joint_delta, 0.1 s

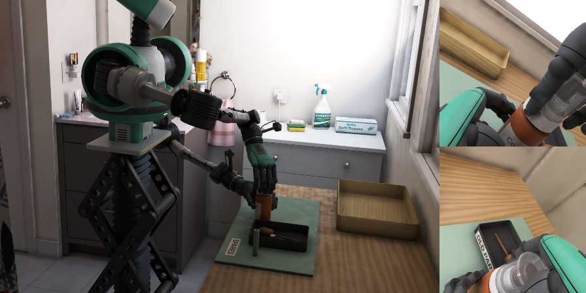R joints 81 18 -103 98 52 -102 134, 441 -44 980, 0 0 -100, 63 -78 0, 40, tips 17 20 124, 22 76 125, 4 75 125, -12 68 122, -28 70 109. L joints -8 12 -32 98 -32 -11 116, 439 -38 914, 40 -86 -32, -91 -42 -1, 45, tips 16 -17 124, 24 -77 126, 7 -77 125, -10 -43 56, -22 -42 51. Torso joints 390. Base. Camera 657 -1541 1529, -23 94 -27, 97 25 4

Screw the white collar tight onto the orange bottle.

R499501501499502499498485t503533489i499479495m501488497r500501500l500500500 L499498501499498501500485t504457484i498523494m498521494r500500500l501501501 B500500500
